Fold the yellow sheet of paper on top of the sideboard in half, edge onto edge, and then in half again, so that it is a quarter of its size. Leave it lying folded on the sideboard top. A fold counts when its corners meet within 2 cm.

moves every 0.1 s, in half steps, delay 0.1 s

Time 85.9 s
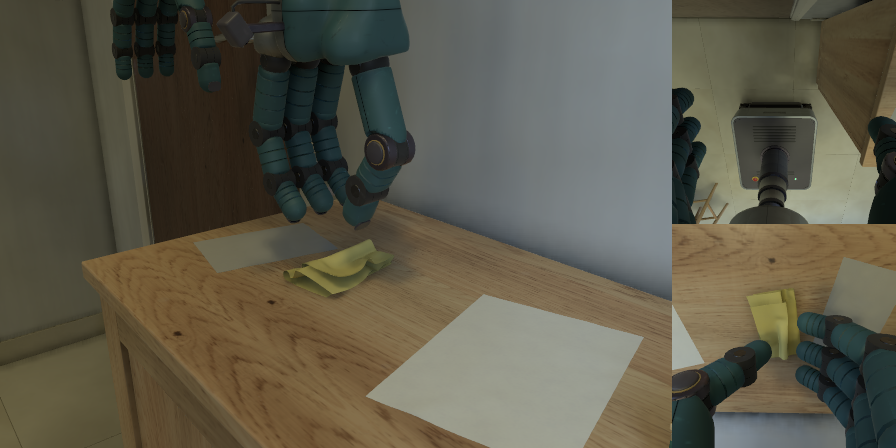C520 R498549408500600502435498576029t500470732i537528735m500528735r463527734e436373378 L437524496500600500561500421202t500620732i537383734m500383734r463383734e359357483

hold
R486506495498496500500t500502500i500497500m500497500r500497500
R473514490498490500500i500499500m500499500r500499500
R461526486498484498500t500507498i500496499m500497499r500497499
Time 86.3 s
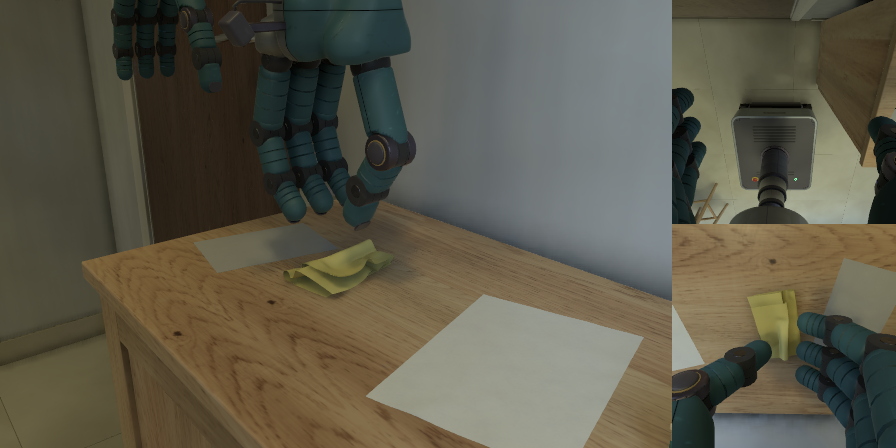C520 R498550408499600502434498576029t500470732i537527735m500527734r463527734e437373378 L437524496500600500561500421202t500620732i537383734m500383734r463383734e359357483

R461532484498484498500t500501500i500499500m500499500r500499500e505510510
R467536486498488498500t500505498i500497499m500497499r500497499
R480534493498492498500t500499501i500499500m500499500r500499500
R492526496t500501500
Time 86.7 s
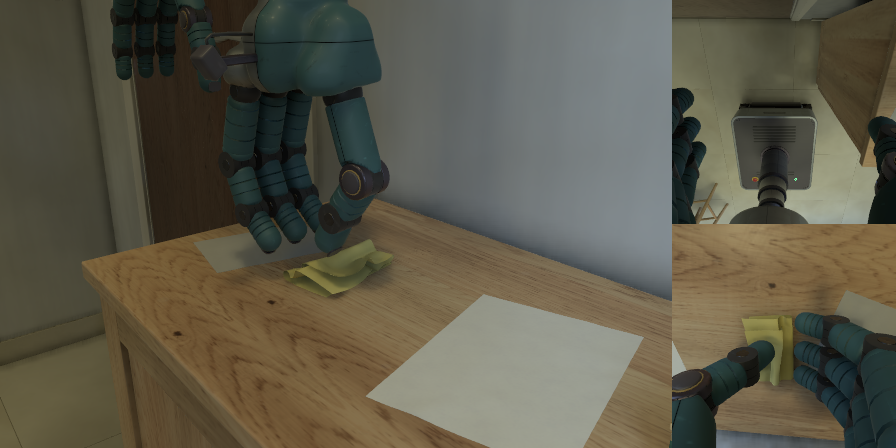C520 R491557405500600501427499568023t500474731i537525734m500525734r463525734e437374379 L437524496500600500561500421202t500620732i537383734m500383734r463383734e359357482

R494520498t500505499i500497500m500498500r500498500
R496514500t500500501i500500501m500501500r500501500
R496508502t500502500i500499500m500499500r500499500
R498502502t500497502i500501501m500501501r500501501
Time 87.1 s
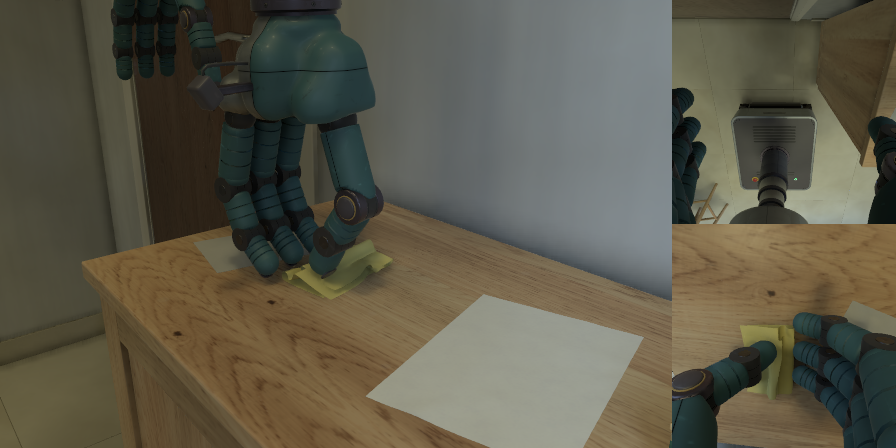C520 R490563404500600500426500567019t500477731i537523734m500523734r463523734e439378380 L437524496500600500561500421202t500620732i537383734m500383734r463383734e359357482

R498498500t500497501i500501500
hold
hold
hold
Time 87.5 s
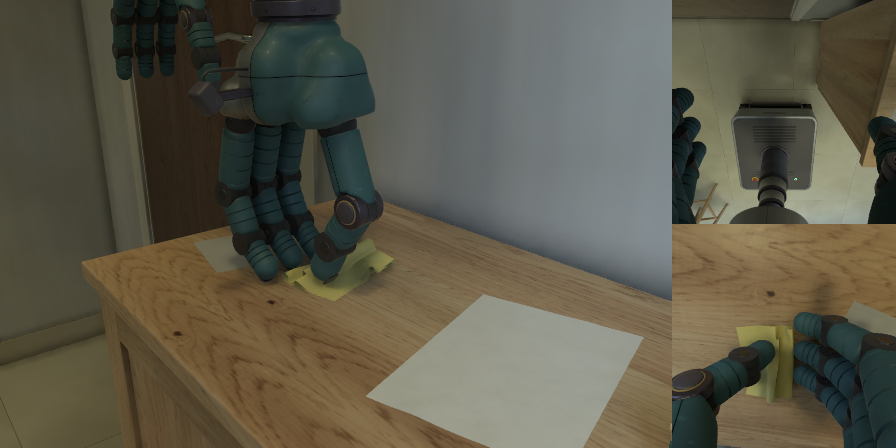C520 R490564404500600500426500567023t500474732i537524735m500525735r463524735e439378381 L437524496500600500561500421202t500620732i537383734m500383734r463383734e359357482

hold
R498496502
hold
R496496502
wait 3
R496496502t500505500i500495500m500494500r500495500
hold
R496496504t500505500i500495500m500494500r500494500
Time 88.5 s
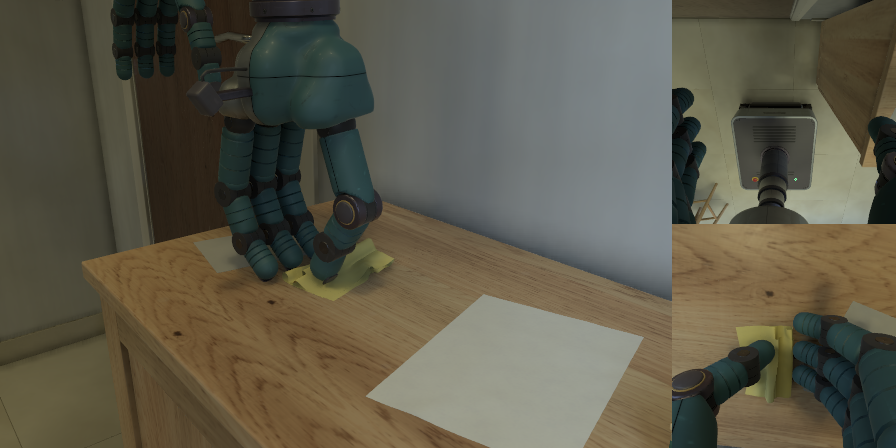C520 R490563405500600500426500567016t500476732i537521735m500521735r463521735e439378381 L437524496500600500561500421202t500620732i537383734m500383734r463383734e359357482

R494496504t500504499i500498499m500498499r500498499
R494496504t500510496i500495498m500494498r500495498
R494496504t500514494i500493497m500492497r500493497
Rt500511496i500494498m500494498r500494498
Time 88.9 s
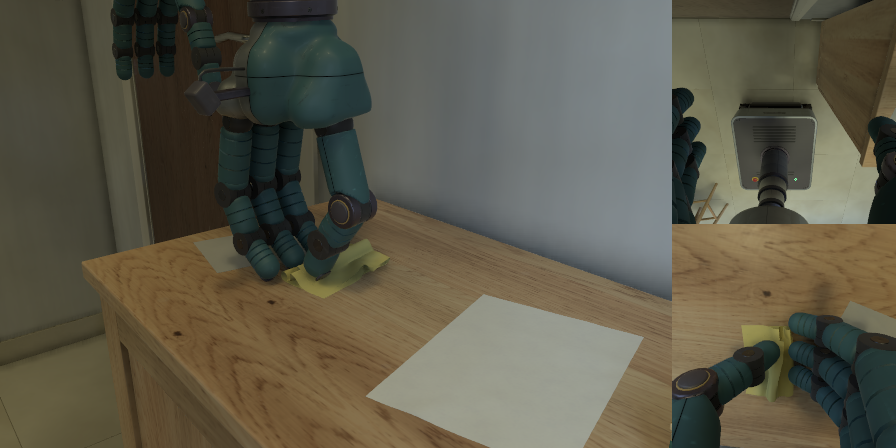C520 R489563405500600500426500567002t500485729i537515733m500515733r463515733e439378382 L437524496500600500561500421202t500620732i537383734m500383734r463383734e359357482

Rt500505499i500497500r500497500
Rt500500501i500500501m500499500
R498496500t500498501r500501501
Rt500497502i500501501
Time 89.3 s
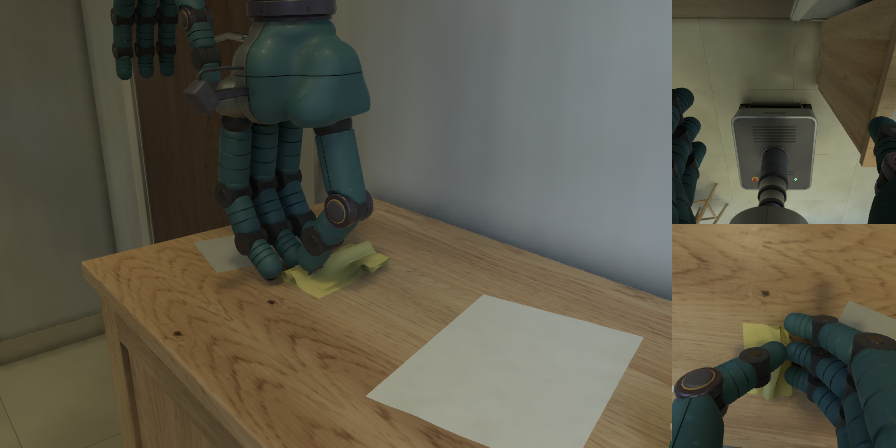C520 R489563405500600500426500567000t500488729i537513733m500514733r463513733e439378382 L437524496500600500561500421202t500620732i537383734m500383734r463383734e359357482

Rt500497502i500501501m500500501r500501501
Rt500496502i500501501r500502501
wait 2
Rt500494501i500504500m500504500r500504500
R498494500t500487502i500512501m500512501r500512501
R498490500t500482501i500517500m500517500r500517500
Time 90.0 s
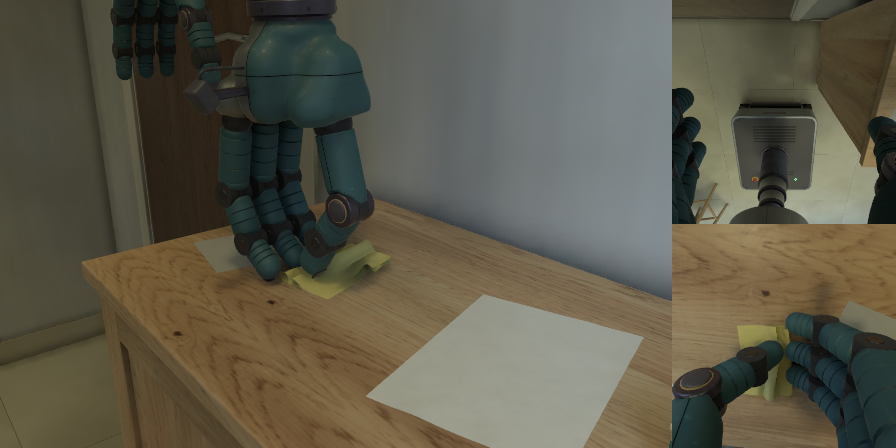C520 R489563405500600500426500567003t500484731i537515734m500515734r463515734e439378382 L437524496500600500561500421202t500620732i537383734m500383734r463383734e359357482

R496486500t500484500i500514500m500514500r500514500
R496478502t500490500r500508500
R498470502
R500454500
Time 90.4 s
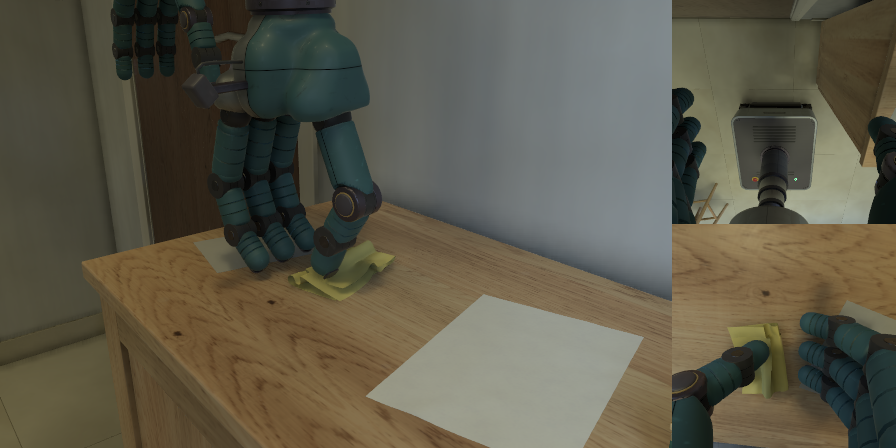C520 R489561405500600500426500567037t500466732i537532734m500531734r463532734e438376381 L437524496500600500561500421202t500620732i537383734m500383734r463383734e359357482

R498446500m500501500
R498444500
R496452500
R498468500
